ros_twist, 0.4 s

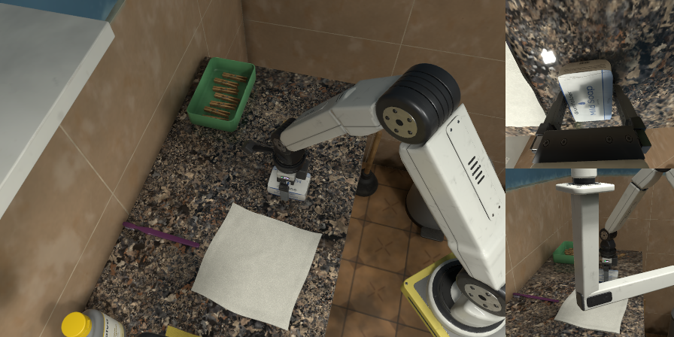R 510 130 933, 0 0 -100, 71 -71 0, 68. Camera 96 375 1834, 47 -18 -86, -47 -88 -7

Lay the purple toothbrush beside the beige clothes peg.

twist: {linear: {x: 0.001, y: 0.011, z: 0.081}, angular: {x: 0.00, y: 0.00, z: 0.00}}
gripper: {position: 0.068}
